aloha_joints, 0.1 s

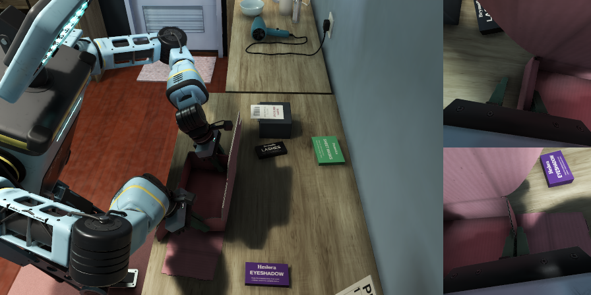R joints 127 26 -128 124 -147 68 -64, 500 -108 32, 65 5 -76, 6 -100 -2, 3. L joints 110 36 -101 111 -125 75 -104, 531 141 27, 40 2 -91, -11 -99 -7, 39. Torso joints 397. Base. Camera 616 -687 914, -7 71 -70, 100 7 -3
[1.926, 0.621, -1.765, 1.933, -2.188, 1.304, -1.819, 0.35, 2.211, 0.454, -2.227, 2.156, -2.559, 1.189, -1.114, 0.02, 0.397, 0.000, 0.000, 0.000]

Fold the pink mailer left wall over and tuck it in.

[1.928, 0.634, -1.771, 1.940, -2.195, 1.316, -1.818, 0.33, 2.210, 0.450, -2.229, 2.149, -2.543, 1.216, -1.103, 0.00, 0.398, 0.000, 0.000, 0.000]
